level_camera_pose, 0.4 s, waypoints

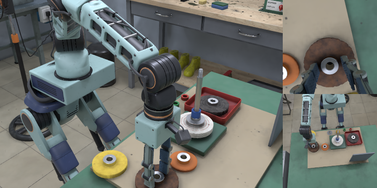R 37 573 556, 1 100 0, -63 0 -78, 49. Base. Camera 630, 0 53 85, 100 0 0
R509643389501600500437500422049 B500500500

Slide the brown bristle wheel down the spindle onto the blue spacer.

R509643389501600500437500422000
